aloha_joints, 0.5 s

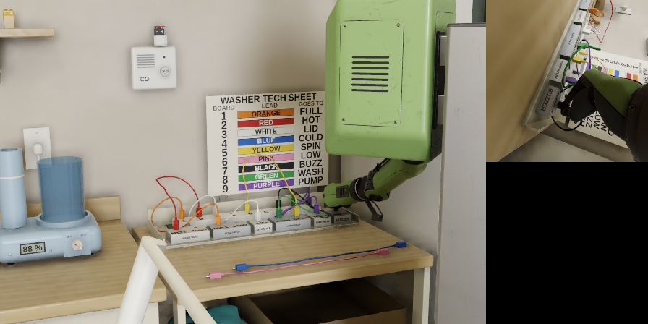R joints 0 51 35 20 -17, 396 -744 56, 33 -84 -44, 93 37 0, 0, tips 14 37 123, 16 59 125, 7 45 63, -10 43 56. Torso joints 828. Base. Camera -244 1025 542, 46 -87 -19, -88 -47 -1
[-0.001, 0.896, 0.612, 0.356, -0.298, 0.00, 0.014, 0.037, 0.123, 0.016, 0.059, 0.125, 0.007, 0.045, 0.063, -0.010, 0.043, 0.056, 0.828, 0.000, 0.000, 0.000]

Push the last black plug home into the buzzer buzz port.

[-0.007, 0.891, 0.604, 0.362, -0.304, 0.00, 0.022, 0.067, 0.108, 0.022, 0.026, 0.108, 0.007, 0.045, 0.063, -0.010, 0.043, 0.056, 0.827, 0.000, 0.000, 0.000]
